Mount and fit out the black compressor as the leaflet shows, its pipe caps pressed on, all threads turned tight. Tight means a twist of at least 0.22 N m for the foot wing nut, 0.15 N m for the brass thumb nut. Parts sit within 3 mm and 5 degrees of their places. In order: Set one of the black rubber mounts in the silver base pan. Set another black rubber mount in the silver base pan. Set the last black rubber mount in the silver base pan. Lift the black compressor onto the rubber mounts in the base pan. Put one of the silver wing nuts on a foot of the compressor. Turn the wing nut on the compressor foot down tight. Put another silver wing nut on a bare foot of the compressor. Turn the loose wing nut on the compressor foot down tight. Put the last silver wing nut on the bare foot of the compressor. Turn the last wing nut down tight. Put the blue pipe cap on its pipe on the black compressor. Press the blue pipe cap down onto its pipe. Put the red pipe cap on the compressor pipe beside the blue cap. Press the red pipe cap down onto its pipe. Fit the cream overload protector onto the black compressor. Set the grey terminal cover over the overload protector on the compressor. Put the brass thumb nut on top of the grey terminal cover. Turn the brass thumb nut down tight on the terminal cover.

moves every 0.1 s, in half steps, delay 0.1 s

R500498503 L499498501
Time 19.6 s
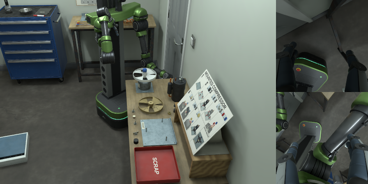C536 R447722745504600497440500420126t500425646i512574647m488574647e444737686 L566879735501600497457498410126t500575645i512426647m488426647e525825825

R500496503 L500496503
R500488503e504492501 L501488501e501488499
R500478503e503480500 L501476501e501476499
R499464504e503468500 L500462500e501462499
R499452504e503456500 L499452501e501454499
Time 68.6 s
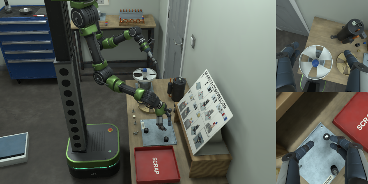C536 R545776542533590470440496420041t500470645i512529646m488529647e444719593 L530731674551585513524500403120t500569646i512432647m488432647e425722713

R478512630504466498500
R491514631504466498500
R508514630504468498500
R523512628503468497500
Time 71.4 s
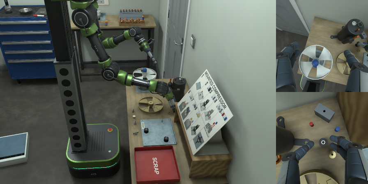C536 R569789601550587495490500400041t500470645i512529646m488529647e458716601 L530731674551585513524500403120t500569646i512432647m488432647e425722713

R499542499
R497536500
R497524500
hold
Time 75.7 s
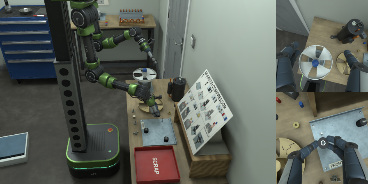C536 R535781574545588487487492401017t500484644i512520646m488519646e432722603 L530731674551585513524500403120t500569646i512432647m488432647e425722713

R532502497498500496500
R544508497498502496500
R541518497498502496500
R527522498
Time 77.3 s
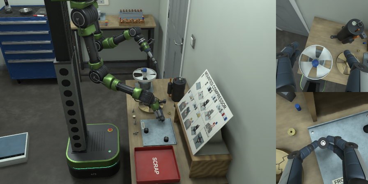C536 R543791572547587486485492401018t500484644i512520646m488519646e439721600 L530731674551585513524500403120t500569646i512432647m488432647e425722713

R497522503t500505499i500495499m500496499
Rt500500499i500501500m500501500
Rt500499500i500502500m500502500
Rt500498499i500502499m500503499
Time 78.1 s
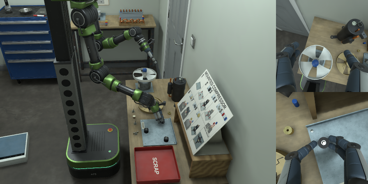C536 R543794573547587486485492401034t500475645i512527647m488526646e439721600 L530731674551585513524500403120t500569646i512432647m488432647e425722713

Ri500499500
Ri500499500
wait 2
R495482506496494502500
R491464513493488502500t500496500i500504500m500504500
R487450526487478505500t500487500i500512500m500512500
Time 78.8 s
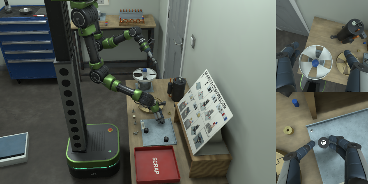C536 R543793573547587486487491401036t500473646i512527647m488527646e439721600 L530731674551585513524500403120t500569646i512432647m488432647e425722713

R483448536483470506500t500480500i500520500m500520500
R485450543480462506500t500475500i500525500m500525500
R488454546478460507500t500478500i500522500m500522500
R495458544479458505500
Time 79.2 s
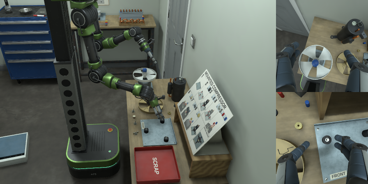C536 R541785578547587486502483402074t500453646i512545647m488545647e436721602 L530731674551585513524500403120t500569646i512432647m488432647e425722713

R499460543477458504500
R506462541479456502500
R510462539479456499500
R514462538480456498500
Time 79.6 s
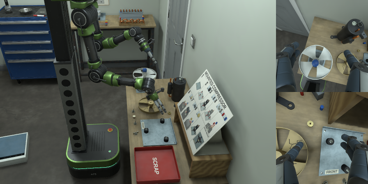C536 R541778586548586486529469409102t500440646i512559647m488559647e437721603 L530731674551585513524500403120t500569646i512432647m488432647e425722713

R517462535480456498500
R523462535480456495500
R527462533481456494500
R530464533483456492500
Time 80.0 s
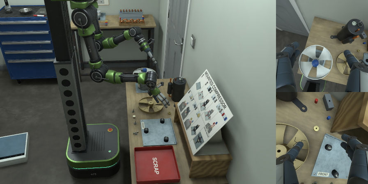C536 R545772592553584489550458424102t500440646i512559647m488559647e440721603 L530731674551585513524500403120t500569646i512432647m488432647e425722713

R532462530484456494500
R536462528484456494500
R541462527486454492500
R543464527487454493500
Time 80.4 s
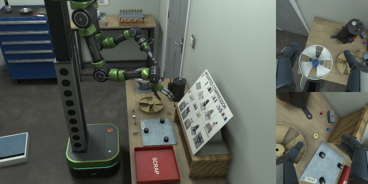C536 R551766597558581496566450444102t500440646i512559647m488559647e446720603 L530731674551585513524500403120t500569646i512432647m488432647e425722713

R545464525488454492500
R548464525490454493500
R548464525490454493500
R550464525491452495500
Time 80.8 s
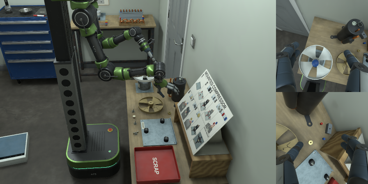C536 R559760601561579507576444467102t500440646i512559647m488559647e455717603 L530731674551585513524500403120t500569646i512432647m488432647e425722713

R552466523493452493500
R552468523494452495500
R552468523493452496500
R550470525493452496500
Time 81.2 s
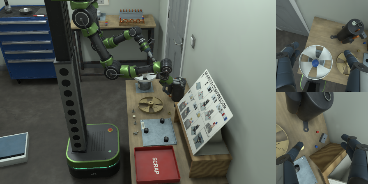C536 R568754605560577521580440492102t500440646i512559647m488559647e465713602 L530731674551585513524500403120t500569646i512432647m488432647e425722713

R550470525493452499500
R546474527494454500500
R543476527493454502500
R538480530492454503500
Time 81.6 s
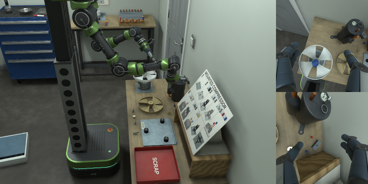C536 R577750610553578534578440516102t500439646i512559647m488559647e477706602 L530731674551585513524500403120t500569646i512432647m488432647e425722713

R534482531492452503500
R527484533490452505500
R520488535489454506500
R511492538488454508500
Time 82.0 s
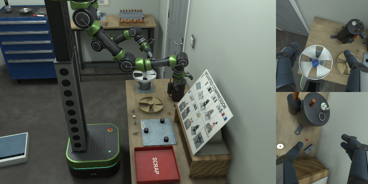C536 R582748614542580542573443538102t500439646i512559647m488559647e485700603 L530731674551585513524500403120t500569646i512432647m488432647e425722713

R504496542488454508500
R495502544488454508500
R488504546485456508500
R478508548483456509500
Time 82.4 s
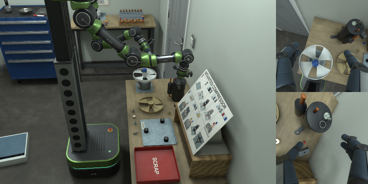C536 R583747622524586546560450562102t500439646i512559647m488559647e494692608 L530731674551585513524500403120t500569646i512432647m488432647e425722713

R468512552482456508500
R460516555482456508500
R450520557480458506500
R444522557480458506500
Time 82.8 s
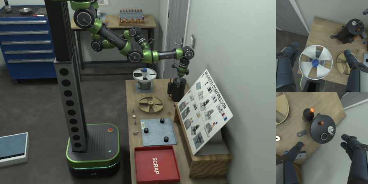C536 R578750630508591541544460581102t500439646i512559647m488559647e494691614 L530731674551585513524500403120t500569646i512432647m488432647e425722713

R441524555479462505500
R448520547483468503500
R459516536487478502500
R475508521
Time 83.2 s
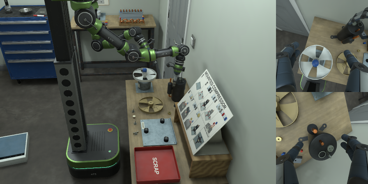C536 R569754639498595531526471592102t500439646i512559647m488559647e490695621 L530731674551585513524500403120t500569646i512432647m488432647e425722713

R488504508497494500500
R496500502500498500500
hold
hold
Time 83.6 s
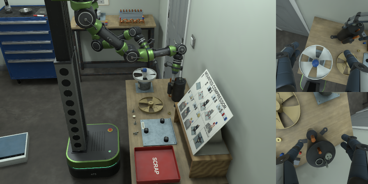C536 R567755641496596529522473594102t500439646i512559647m488559647e489695622 L530731674551585513524500403120t500569646i512432647m488432647e425722713

hold
R497508503
R497520506500498500500
R497532506
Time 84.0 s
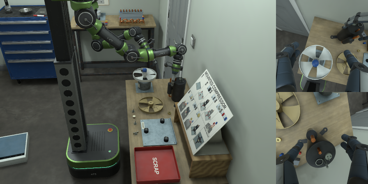C536 R567757641496596529522472594102t500439646i512559647m488559647e489695622 L530731674551585513524500403120t500569646i512432647m488432647e425722713

R497536503
R497536500
R497530500
R497518500
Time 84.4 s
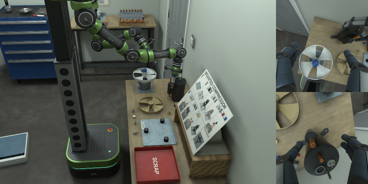C536 R567763642495596529522473594102t500439646i512559647m488559647e490695622 L530731674551585513524500403120t500569646i512432647m488432647e425722713

R497508500
hold
Rt500503500i500497500m500496500
Rt500511500i500489500m500489500
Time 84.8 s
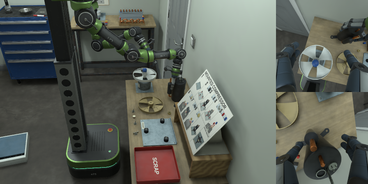C536 R567764642496596529522472594101t500440646i512558647m488558647e490694622 L530731674551585513524500403120t500569646i512432647m488432647e425722713

Ri500489500m500489500
Rt500510500i500489500m500489500
Rt500510500i500490500m500496500
Rt500508500i500493500m500493500
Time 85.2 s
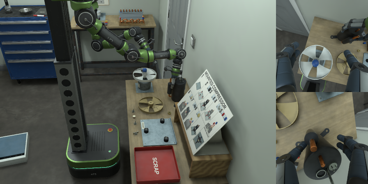C536 R567764642496596529522472594074t500453646i512545647m488546647e490694622 L530731674551585513524500403120t500569646i512432647m488432647e425722713

Rt500501500i500498500m500497500
Rt500506499i500495500m500495500
Rt500520496i500485498m500487498
Rt500532492i500476495m500478496
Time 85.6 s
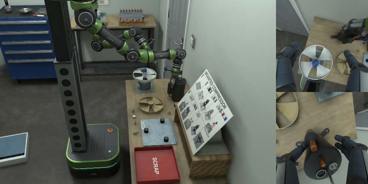C536 R567764641496596529522473594061t500459645i512537647m488540647e490695622 L530731674551585513524500403120t500569646i512432647m488432647e425722713

Rt500499500i500504500m500501500
Rt500495501
Rt500493501m500501500
Rt500495501
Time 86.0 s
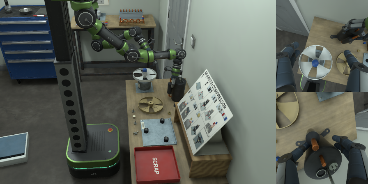C536 R567764642496596529521473594064t500458645i512539646m488541647e490695622 L530731674551585513524500403120t500569646i512432647m488432647e425722713

hold
hold
Rt500501500m500499500
Rt500502500
Rt500503500i500496500m500496500
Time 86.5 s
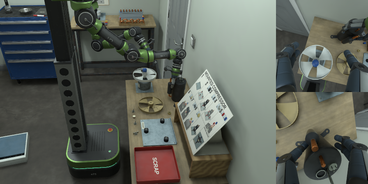C536 R567764642496596529522472594067t500456646i512540646m488541646e490694622 L530731674551585513524500403120t500569646i512432647m488432647e425722713

R499498501500506500500t500505500m500495500
R499498504500512500500i500496500
R499498507500520500500t500513498i500491499m500491499
R500498508500524500500t500527493i500481496m500480496
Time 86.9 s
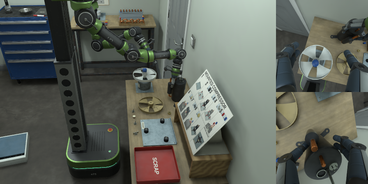C536 R567764642497596529526473592061t500458646i512535646m488539647e490694622 L530731674551585513524500403120t500569646i512432647m488432647e425722713

R500498511500530500500t500538488i500475493m500471493
R502496515500534500500t500533491i500484496m500472494
R505494515501538501500t500524495i500498500m500476496
R505494515501540501500t500515497i500509503m500480497
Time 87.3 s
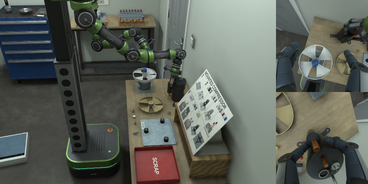C536 R568764643502596529539473588047t500463644i512514642m488542647e490694623 L530731673551585513524500403120t500569646i512432647m488432647e425722713

R508494512501542501500t500508500i500514504m500486499
R506494511501542501500t500504500i500514503m500489499
R507496510500542503500t500502500i500511502m500491499
R507496510501544501500t500504500i500506501
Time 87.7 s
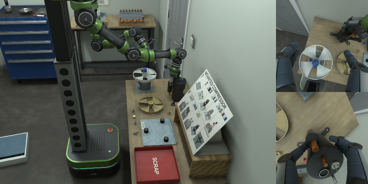C536 R569764646507596528554473580060t500459645i512530646m488542647e492692623 L530731674551585513524500403120t500569646i512432647m488432647e425722713

R507496507501544501500t500511499i500499500m500486498
R505498507501544501500t500522497i500490498m500476496
R503498508501542501500t500535491i500481495m500465493
R506498508503544500500t500537489i500482494m500462491
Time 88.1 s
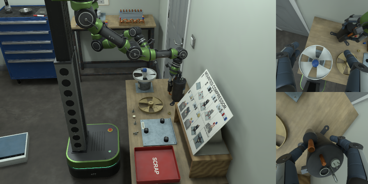C536 R571764647512596525568474568058t500458645i512522644m488546647e493690624 L530731674551585513524500403120t500569646i512432647m488432647e425722713

R507496510504544501500t500535491i500489497m500463492
R509496508504544501500t500529493i500499500m500467494
R510494507504544501500t500523496i500507503m500470496
R509494505503544500500t500518498i500510503m500474497
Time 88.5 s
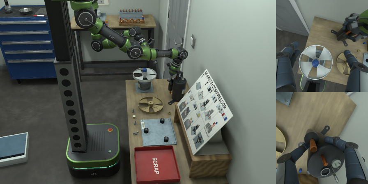C536 R572764648516596523580473554053t500461644i512516642m488548647e494689624 L530731674551585513524500403120t500569646i512432647m488432647e425722713

R510494504503546500500t500515498i500510502m500476497
R510494504503546500500t500514499i500505501
R510496501503546500500t500518498i500499500m500473497
R508496500503546500500t500523496i500494499m500466494
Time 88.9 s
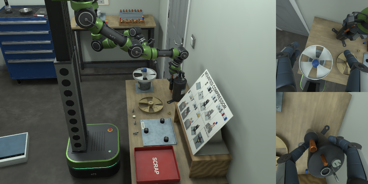C536 R574764649521596519588473538059t500460645i512524645m488548647e496687624 L530731674551585513524500403120t500569646i512432647m488432647e425722713

R508496500503544500500t500526495i500492498m500464493
R508496500503544500500t500525495m500468495
R508496500503544500500t500523495i500498499m500470495
R508496500504542498500t500520497i500502501m500472496
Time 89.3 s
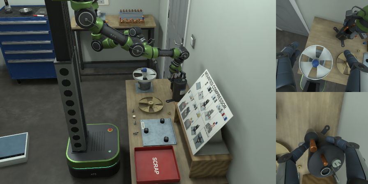C536 R576764649524596515594474521055t500461645i512518643m488548647e498685625 L530731674551585513524500403120t500569646i512432647m488432647e425722713

R506496500504536498500t500518497i500504501m500473496
R504496498504530498500t500516498i500504501m500474497
Rt500515498
Ri500502500
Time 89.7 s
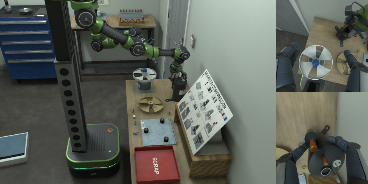C536 R578764649525596512596473510057t500461645i512522644m488549647e498684624 L530731674551585513524500403120t500569646i512432647m488432647e425722713

hold
Rt500516498i500500499m500471496
R496496499501510499500t500517498i500499500m500468495
Ri500498500
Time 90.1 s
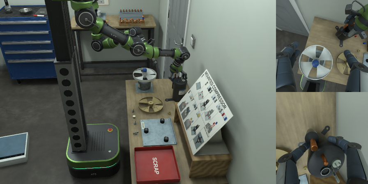C536 R578764649526596512596473507056t500462645i512523644m488549647e498684624 L530731674551585513524500403120t500569646i512432647m488432647e425722713

Ri500499500m500472496
Rt500514498i500501500m500474497
R496496499501508499500t500510498i500503500m500476497
R496496499501514499500t500507499i500504501m500477498
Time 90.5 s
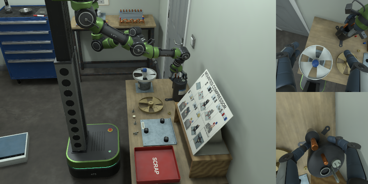C536 R578764649526596512596473505055t500463645i512523644m488549647e499684624 L530731674551585513524500403120t500569646i512432647m488432647e425722713

R499496499501520499500i500504501m500478498
R501496499501526499500
R504496498501532499500t500511499i500499500m500474497
R506496497501536499500t500516498i500495499m500468495
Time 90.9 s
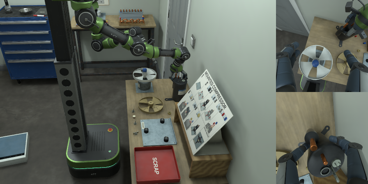C536 R579764649527596509596473496059t500461645i512526645m488549647e499683624 L530731674551585513524500403120t500569646i512432647m488432647e424722713

R507496498501540499500t500520496i500493498m500466494
R508496497501542499500t500521496i500494498m500470495
R508496497503544497500t500519496i500497499m500471495
R508496497503544497500t500518497i500499500m500472496
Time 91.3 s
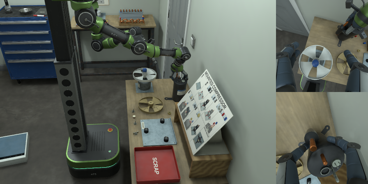C536 R581764648527596504594474480055t500462645i512521643m488548647e501681624 L530731674551585513524500403120t500569646i512432647m488432647e424722713

R508496497503544497500t500516497i500501500m500473496
R508496497503544497500t500515498i500502501m500474497
R510496495501544496500m500475497
R508496494501544496500t500515498
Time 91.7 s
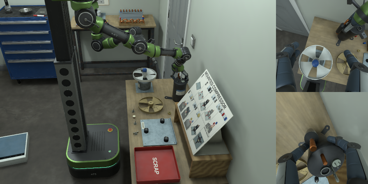C536 R583764648528596499589474463056t500461645i512522644m488549647e501680624 L530731674551585513524500403120t500569646i512432647m488432647e425722713

R508496494501544496500t500514498
R508496494503546497500
R507496493503546497500
R507496493501546496500t500515498m500474496
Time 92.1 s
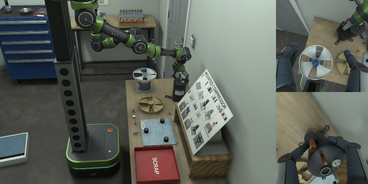C536 R584764646527596494581474447057t500461645i512522644m488549647e502679623 L530731674551585513524500403120t500569646i512432647m488432647e425722713

R507496493501544496500
R507496493500544497500
R508496491500544497500
R507496493500546497500
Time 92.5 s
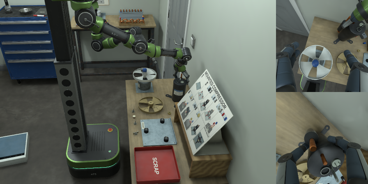C536 R585764645525596489571474435057t500461645i512522644m488548647e502679623 L530731674551585513524500403120t500569646i512432647m488432647e425722713

R505496491501546496500
R505496491501544496500
R505496491500544494500
R504496490498544496500
